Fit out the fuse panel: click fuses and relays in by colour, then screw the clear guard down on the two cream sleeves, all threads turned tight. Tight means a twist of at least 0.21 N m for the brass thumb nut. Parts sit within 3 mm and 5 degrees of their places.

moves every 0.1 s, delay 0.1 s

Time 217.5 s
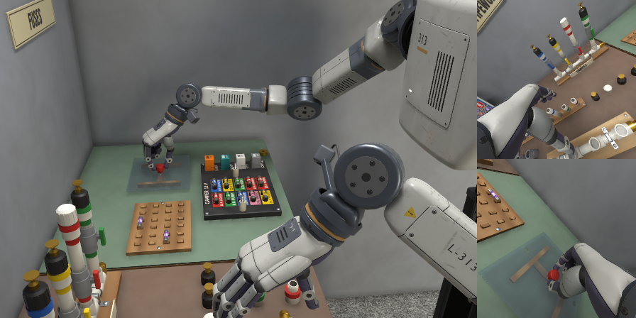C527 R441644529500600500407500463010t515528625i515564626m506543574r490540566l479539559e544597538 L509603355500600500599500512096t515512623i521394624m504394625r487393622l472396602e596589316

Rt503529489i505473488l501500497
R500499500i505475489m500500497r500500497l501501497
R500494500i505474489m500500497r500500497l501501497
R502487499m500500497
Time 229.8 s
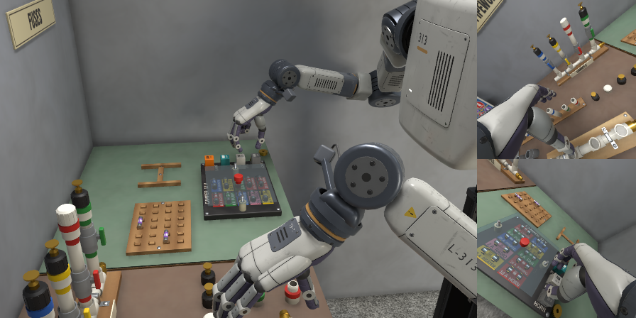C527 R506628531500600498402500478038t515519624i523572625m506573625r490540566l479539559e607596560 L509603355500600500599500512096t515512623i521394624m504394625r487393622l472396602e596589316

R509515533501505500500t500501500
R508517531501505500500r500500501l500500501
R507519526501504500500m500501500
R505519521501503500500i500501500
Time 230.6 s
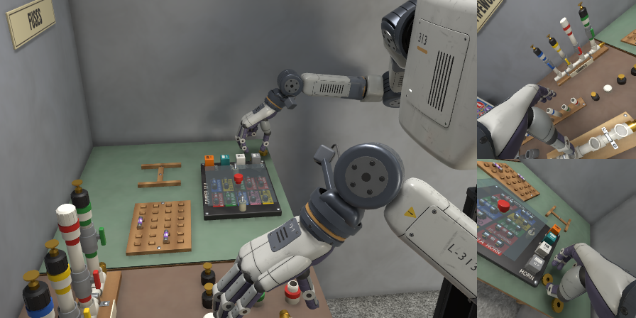C527 R511641551500600500401500488035t515522624i523572625m506572625r490540566l478539560e616595557 L509603355500600500599500512096t515512623i521394624m504394625r487393622l472396602e596589316

hold
hold
R499503500
R499506500
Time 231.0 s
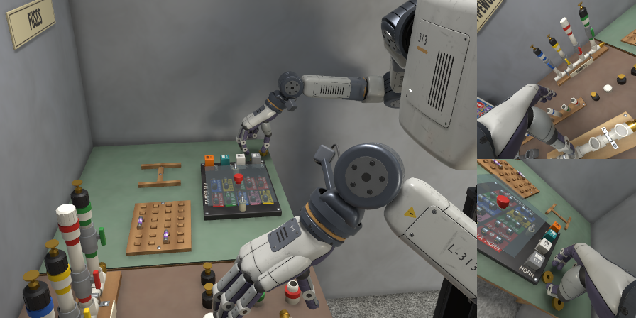C527 R511642552500600500401500488035t515522624i523572625m506572625r490540566l478539560e617595557 L509603355500600500599500512096t515512623i521394624m504394625r487393622l472396602e596589316

R499511500
R500514500
R500515501
R500513500
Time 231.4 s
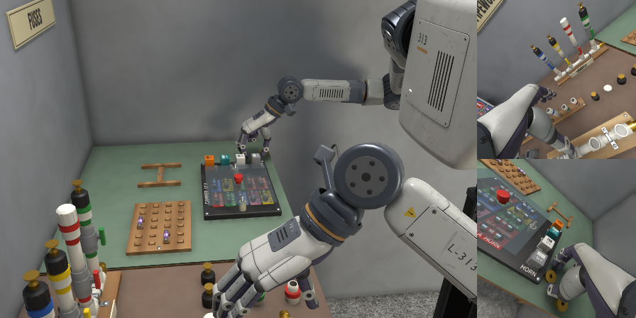C527 R511646552500600500401500488035t515522624i523572625m506572625r490540566l478539560e616596556 L509603355500600500599500512096t515512623i521394624m504394625r487393622l472396602e596589316

R500509500
R500505500t500505500i500495500m500495500
hold
Ri500495500m500495500
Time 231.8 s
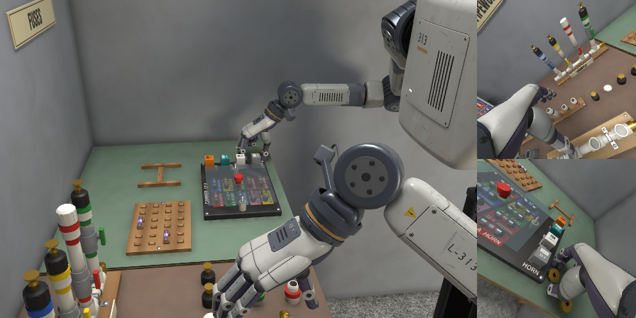C527 R511649552500600500401500488031t515524624i523570625m506570625r490540566l478539560e616597556 L509603355500600500599500512096t515512623i521394624m504394625r487393622l472396602e596589316

Rt500504500i500495500m500495500
Rt500504500i500495500m500495500
Rt500501500i500495500m500495500
Rt500503499i500499499m500499499l501500499
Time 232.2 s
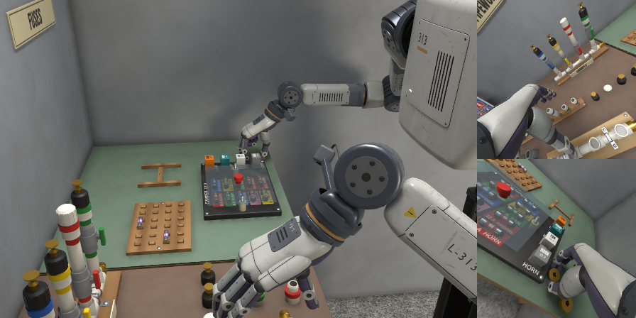C527 R511649552500600500401500488023t515527625i524565626m506564626r490540566l478539560e616598555 L509603355500600500599500512096t515512623i521394624m504394625r487393622l472396602e596589316

Rt500509497i500497498m500497498r500500498l501500498
Rt501516495i499495498m500496497r500500497l501500497
Rt501515496m500494497r500500497
R500499500t501513497i499494499r500500497l501500497
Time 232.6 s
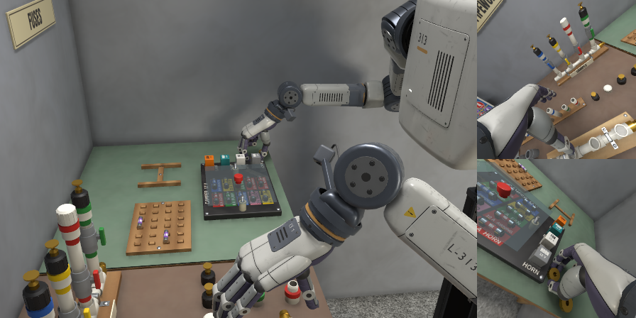C527 R511649552500600500401500488021t515529624i524565625m506565625r490540564l479539558e616598555 L509603355500600500599500512096t515512623i521394624m504394625r487393622l472396602e596589316

R500495500t501512497i499493498r500500497
R500488500r500500497l501500498e500500500
R500476500r500500497l500500498
R499464498
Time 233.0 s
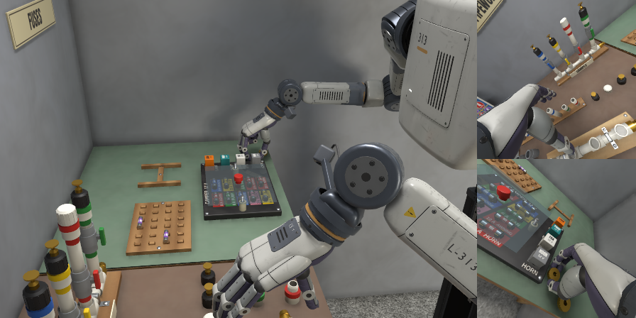C527 R511647552500600500401500488020t516529624i524564625m507564625r490540561l480539555e616597556 L509603355500600500599500512096t515512623i521394624m504394625r487393622l472396602e596589316

R498454489500495500500m499494498r500501497l500500498
R496452477500488500500
R494465459500477500500
R491483445500469500500m500494498r500501498l500501499
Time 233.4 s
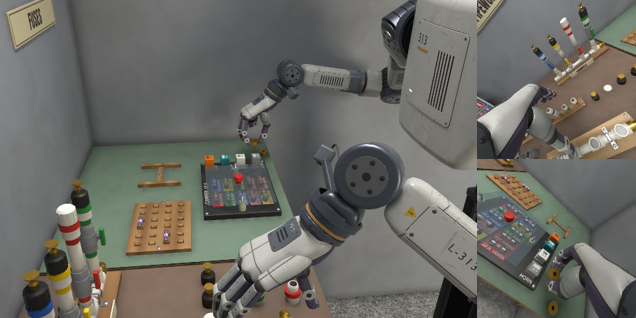C527 R510630546500600500402500479020t516529624i524564625m506564625r490541558l479539553e615593560 L509603355500600500599500512096t515512623i521394624m504394625r487393622l472396602e596589316

R490497436500465499500
R490500434500464500500
R490501433499463500500r499501499l500501499
R490501434499463500500e447500503
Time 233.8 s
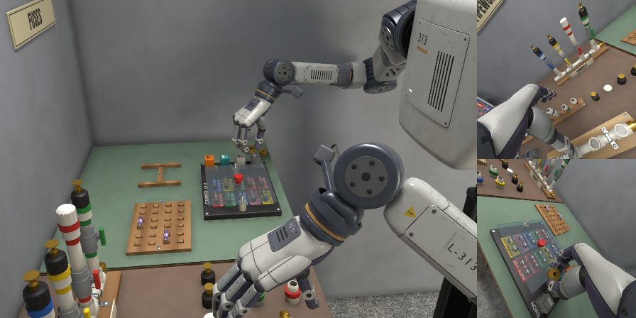C527 R507628523500600501421501438020t516529624i524564625m506564625r490541557l479540552e603588567 L509603355500600500599500512096t515512623i521394624m504394625r487393622l472396602e596589316

R490500435499464500500e443510492
R489500434499464500500e442519481
R489501433499464500500e440524471
R490503437499465500500e443524464
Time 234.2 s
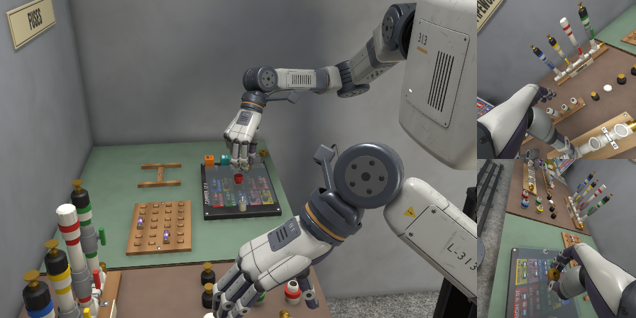C527 R504628498500600501459501409020t516529624i524564625m506564625r490542556l478541551e582590565 L509603355500600499599500512096t515512623i521394624m504394625r487393622l472396602e596589316

R493512451499473500500
R495519469499483500500
R498518486
hold
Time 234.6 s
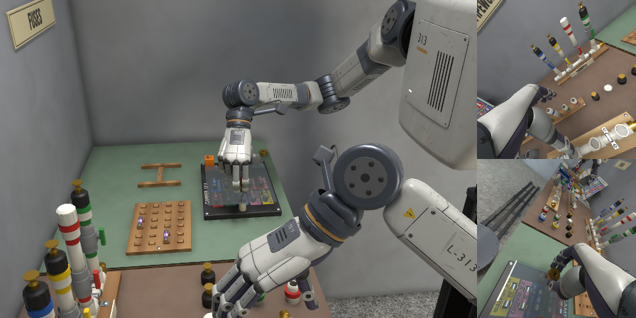C527 R501633481501600500490500401020t516529624i524564625m506564625r490542556l478541551e565598553 L509603355500600500599500512096t515512623i521394624m504394625r487393622l472396602e596589316

R500502500500500501500
hold
hold
R501501501
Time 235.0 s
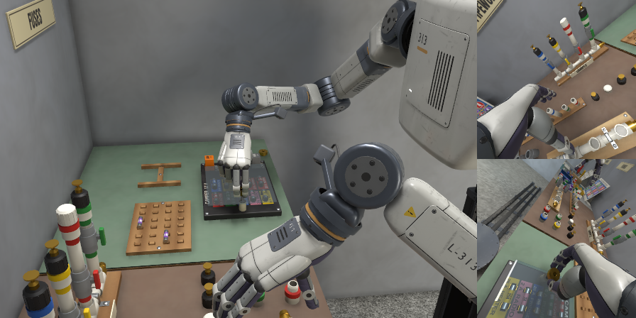C527 R501634480500600500491500400020t516529624i524564625m506564625r490542556l478541551e565599552 L509603355500600500599500512096t515512623i521394624m504394625r487393622l472396602e596589316

R501503501
R501506501
R500507500
R500507500
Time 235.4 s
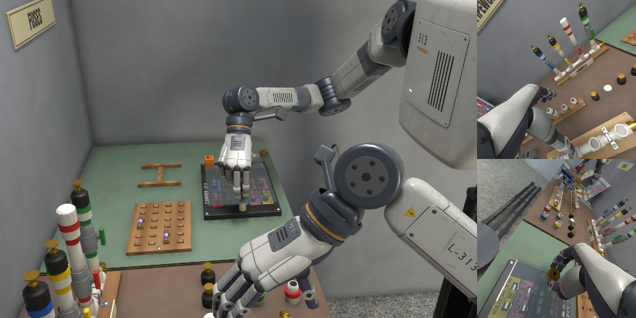C527 R501636481500600500490500400020t516529624i524564625m506564625r490542556l478541551e565599552 L509603355500600500599500512096t515512623i521394624m504394625r487393622l472396602e596589316

R500505500500504500500
R500503500500523500500
R500502500500545500500e533511501
R501501500500560500500
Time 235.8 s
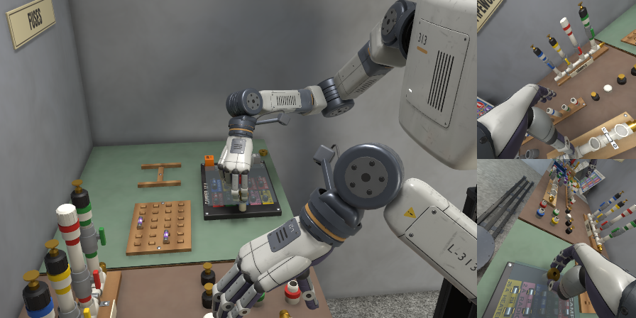C527 R501637481500600500474500404020t516529624i524564625m506564625r490542556l478541551e568600552 L509603355500600500599500512096t515512623i521394624m504394625r487393622l472396602e596589316

R500501500500560500500e540528478
R500500501500542501500
R500500501500520501500
hold
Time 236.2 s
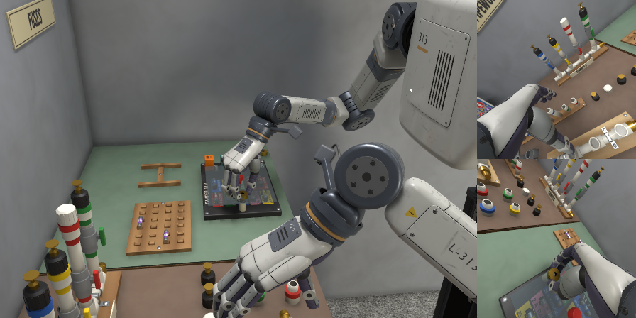C527 R502637481500600500421500439020t515529624i524564625m506564625r490542556l478541551e581608547 L509603355500600500599500512096t515512623i521394624m504394625r487393622l472396602e596589316

hold
R499501500500500499500t500509498i499495499m500496499r500501500l500501500
R502501499t500503500i500498500m500498500l500501500
R513501493t500499500i500501500m500501500r500499500l500499500
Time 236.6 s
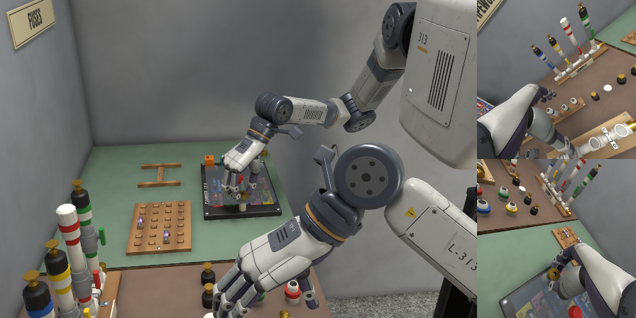C527 R501637481500600500420500440021t515529624i524565625m506564625r490542556l478541551e582609546 L509603355500600500599500512096t515512623i521394624m504394625r487393622l472396602e596589316

R522501490t500497500i500503500m500503500r500499500l500499500
R516501503m500501499
R499501523
R478500529i500501500
